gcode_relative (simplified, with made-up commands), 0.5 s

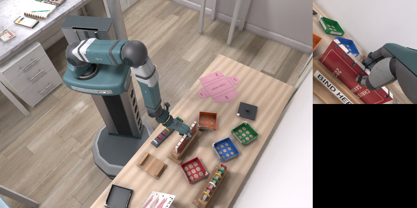R 202 514 123, 5 24 -97, 31 92 24, 10, tips 16 36 124, 23 62 124, 7 59 125. Base. Camera 775 546 1285, -54 -16 -83, -18 98 -7

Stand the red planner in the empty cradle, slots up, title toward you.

G91 G1 X0.3 Y0.3 Z-2.5 A-0.1 B-0.2 C-0.3 S11.8
M100 (thumb) 2.0 -22.6 8.1
M100 (index) 0.5 6.1 1.3
M100 (middle) 0.7 13.6 4.9
